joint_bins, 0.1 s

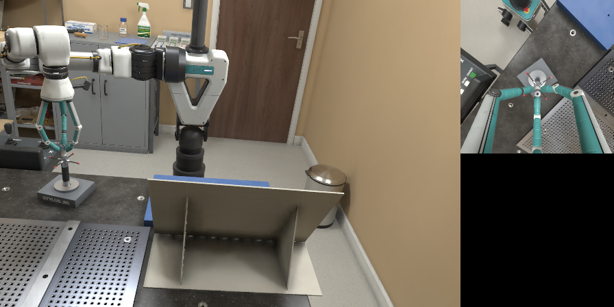R joints 95 79 -69 104 -85 110 -159, 438 -406 164, 0 0 -100, 100 7 0, 18, tips 0 -15 200, 13 8 200, -13 7 200. Torso joints 283. Base. Camera 1461 -139 680, -87 19 -45, 15 98 11

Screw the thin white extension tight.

128 128 128 128 128 128 126 15 128 128 128 128 128 128 128 128 128 128 128 128 128
